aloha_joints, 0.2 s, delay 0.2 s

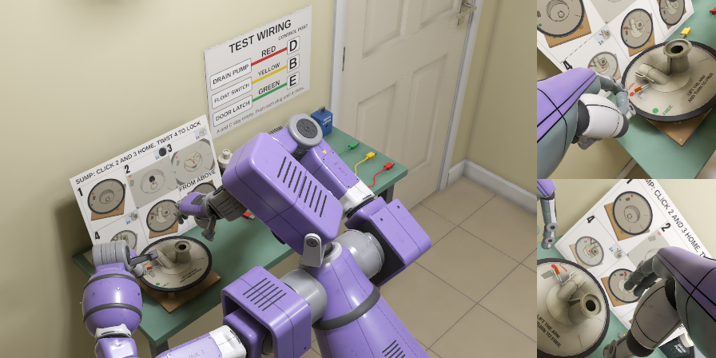R joints 154 3 -82 110 74 -104 88, 430 106 191, 21 -17 -96, 96 21 17, 73, tips 15 3 124, 21 91 125, 4 91 125, -12 92 122. L joints 33 98 21 120 110 -68 12, 428 286 123, -14 -13 -98, -90 42 7, 0, tips 32 -78 94, 29 -110 121, 5 -40 64, -10 -37 58. Torso joints 292. Base. Camera -588 797 1337, 57 -52 -63, -68 -73 -1
[0.573, 1.714, 0.365, 2.099, 1.923, -1.185, 0.210, 0.00, 0.032, -0.078, 0.094, 0.029, -0.110, 0.121, 0.005, -0.040, 0.064, -0.010, -0.037, 0.058, 2.686, 0.048, -1.423, 1.914, 1.291, -1.810, 1.540, 0.76, 0.015, 0.003, 0.124, 0.021, 0.091, 0.125, 0.004, 0.091, 0.125, -0.012, 0.092, 0.122, 0.292, 0.000, 0.000, 0.000]

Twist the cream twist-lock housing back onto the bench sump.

done
